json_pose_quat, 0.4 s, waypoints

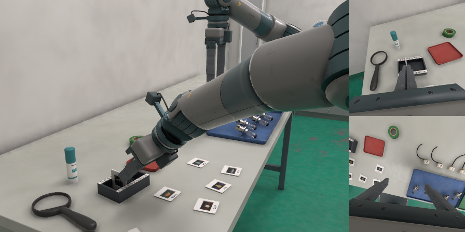R 650 -155 1016, 0 0 -100, 0 -100 0, 128. L 763 262 855, 68 -20 -71, -29 -96 -1, 2. Camera 426 851 1207, 33 -90 -29, -94 -34 0
{"right": {"position": [0.650, -0.155, 1.016], "rotation": [0.001, 1.000, -0.001, -0.001], "gripper": 0.128}, "left": {"position": [0.763, 0.262, 0.855], "rotation": [0.052, 0.914, -0.135, 0.378], "gripper": 0.002}}

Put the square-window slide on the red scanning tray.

{"right": {"rotation": [0.000, 1.000, -0.001, 0.000]}, "left": {"position": [0.763, 0.260, 0.887], "rotation": [0.055, 0.914, -0.129, 0.380], "gripper": 0.000}}
